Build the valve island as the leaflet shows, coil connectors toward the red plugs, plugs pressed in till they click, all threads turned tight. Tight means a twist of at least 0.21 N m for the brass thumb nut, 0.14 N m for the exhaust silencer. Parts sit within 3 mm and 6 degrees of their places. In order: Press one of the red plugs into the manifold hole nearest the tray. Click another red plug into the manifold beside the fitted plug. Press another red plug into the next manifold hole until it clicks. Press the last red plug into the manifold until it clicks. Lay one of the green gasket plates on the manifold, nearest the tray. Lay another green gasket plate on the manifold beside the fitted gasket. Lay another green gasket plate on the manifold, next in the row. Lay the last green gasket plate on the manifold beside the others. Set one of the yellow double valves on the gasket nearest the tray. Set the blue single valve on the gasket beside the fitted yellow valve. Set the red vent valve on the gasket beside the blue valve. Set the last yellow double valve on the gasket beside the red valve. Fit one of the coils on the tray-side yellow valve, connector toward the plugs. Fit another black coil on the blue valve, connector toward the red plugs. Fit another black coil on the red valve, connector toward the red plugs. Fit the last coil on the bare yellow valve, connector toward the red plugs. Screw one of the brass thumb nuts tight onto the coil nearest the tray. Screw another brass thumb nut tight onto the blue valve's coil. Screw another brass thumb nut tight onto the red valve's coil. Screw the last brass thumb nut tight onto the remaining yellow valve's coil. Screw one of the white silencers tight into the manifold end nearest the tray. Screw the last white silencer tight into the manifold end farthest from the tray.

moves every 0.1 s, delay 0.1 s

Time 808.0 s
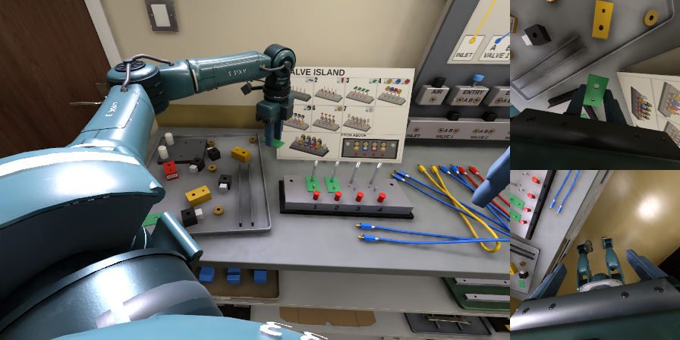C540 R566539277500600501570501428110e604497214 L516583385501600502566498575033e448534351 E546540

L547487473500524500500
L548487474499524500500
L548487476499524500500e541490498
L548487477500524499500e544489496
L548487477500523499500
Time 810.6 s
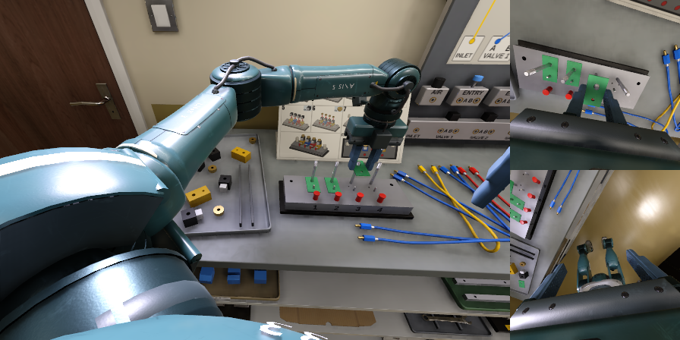C540 R566539277500600501570501428110e604497214 L567586358501600501600499494033e491534347 E546540

L500525500
L500524500
L500521500
L500517500
L500513500
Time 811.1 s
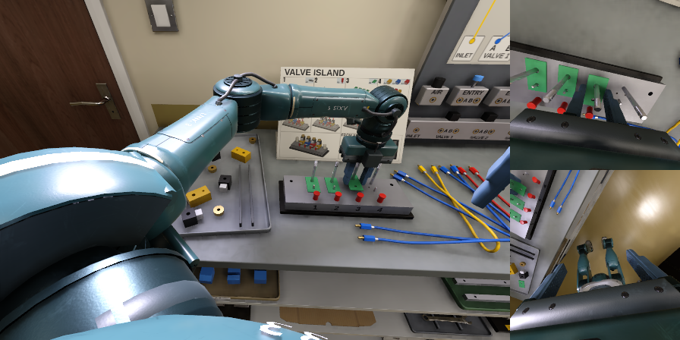C540 R566539277500600501570501428110e604497214 L567598358501600501600499494033e491540347 E546540

L500507500
L500502500500500500510
L500501500500500500509
hold
hold
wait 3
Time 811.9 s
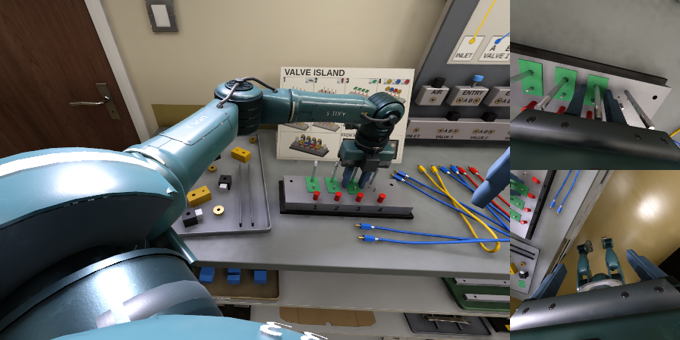C540 R566539277500600501570501428110e604497214 L567601358501600501600499494035e491541347 E546540

hold
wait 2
L500489500
L500476500
L500462501
L499456500
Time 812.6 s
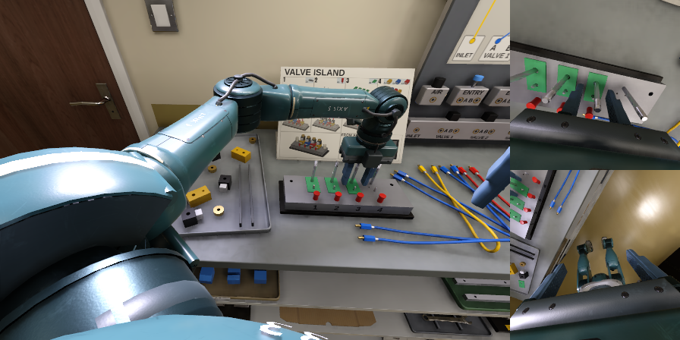C540 R566539277500600501570501428110e604497214 L567596358501600501600499494042e491539347 E546540

L496460499500498500500
L491470499500496500506
L478480497499491500500
L463487495499485501500e464490509
L453495494500481500500
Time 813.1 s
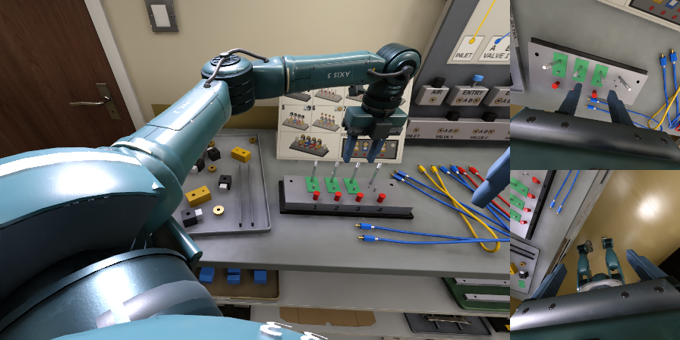C540 R566539277500600501570501428110e604497214 L561578357502600501600498502048e486531349 E546540

L449500492500479500500
L448503492500478500500
L447504492500478501500
L447504492499479501500
L447504492499479500500
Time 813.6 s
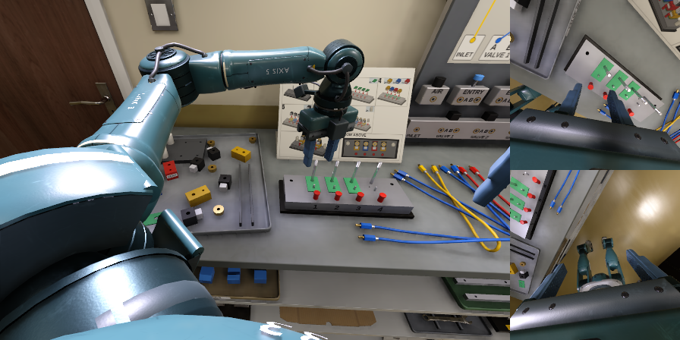C540 R566538277500600501570501428110e604497214 L535577353501600502592498539048e459530352 E546540

L447504492500478500500
L447505492500478501500
L447505493499478501500
L447504493499478500500
L447504492499479500500
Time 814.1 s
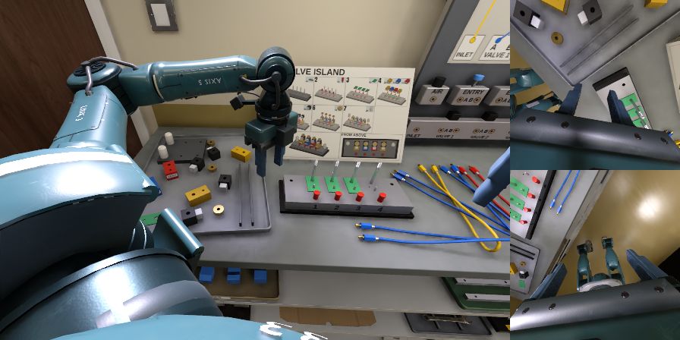C540 R566538277500600501570501428110e604497214 L506579349501600501569498572048e430535345 E546540

L447504492500479501500
L448504492500479501500
L448504492500478501500
L447504492499478500500e461515453
L447504493499479500500e465516450
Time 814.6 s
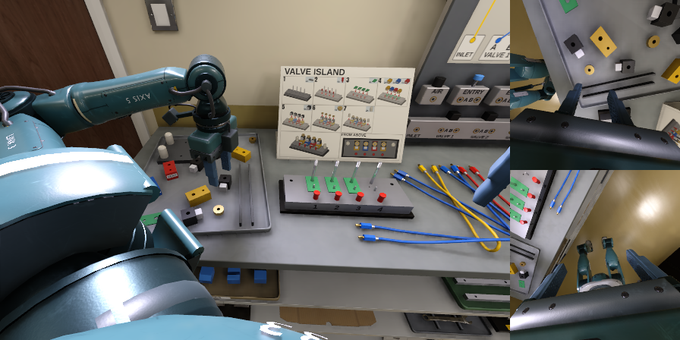C540 R566538277500600501570501428110e604497214 L477582345501600501535498594048e405541326 E546540

L448504493500479501500e469511448
L449504492500479501500e472499444
L450504492500479501500e478485444
L451504493500480500500e485482446
L457507494500483500500
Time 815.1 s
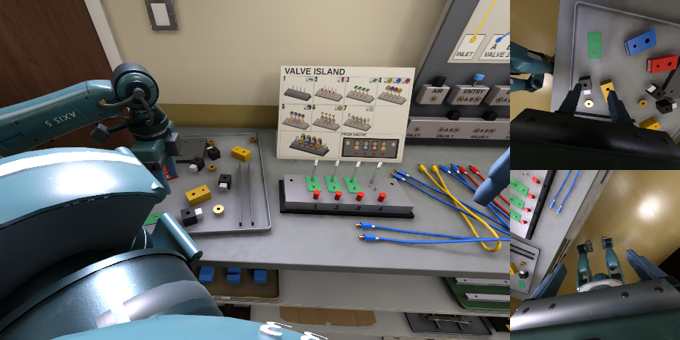C540 R566538277500600501570501428110e604497214 L449584341502600501495499600048e388542296 E546540

L466510495500487500500
L480513497500492501500
L492513500
L499508500
L500503500500500500500
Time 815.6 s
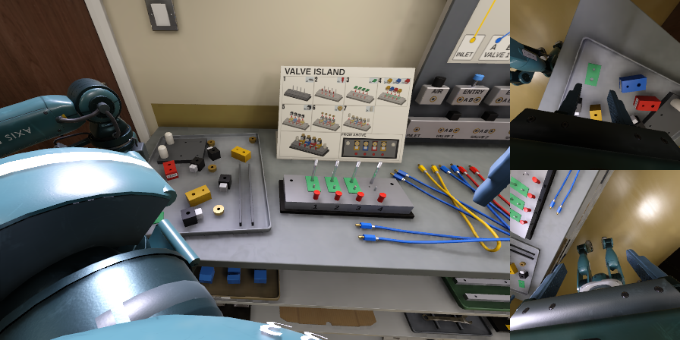C540 R566538277500600501570501428110e604497214 L434590339501600501474499597048e385540280 E546540

hold
hold
L501508499
L501517498500499500500
Re501500500 L501526497e500504498
